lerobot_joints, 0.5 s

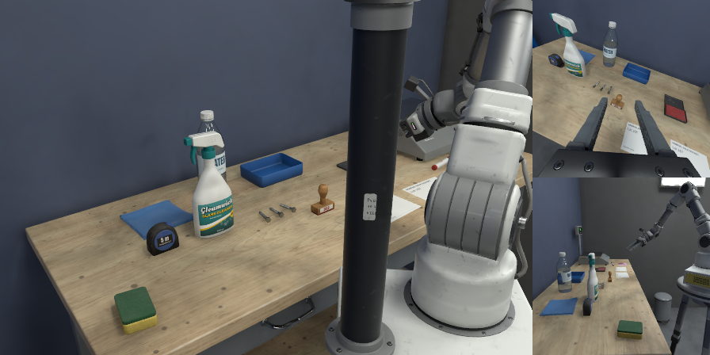R joints 24 28 16 119 83 46 34, 534 100 245, 44 72 -53, 88 -46 11, 50. Torso joints 420. Camera -586 169 654, 90 15 -42, 16 -99 -3
{"j1.pos": 23.8, "j2.pos": 28.3, "j3.pos": 15.8, "j4.pos": 118.9, "j5.pos": 82.8, "j6.pos": 45.8, "j7.pos": 34.4, "grip.pos": 63, "t1.pos": 419.8}

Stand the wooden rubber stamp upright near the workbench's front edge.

{"j1.pos": 6.2, "j2.pos": 31.5, "j3.pos": 12.7, "j4.pos": 113.4, "j5.pos": 76.2, "j6.pos": 22.2, "j7.pos": 62.5, "grip.pos": 63, "t1.pos": 419.8}
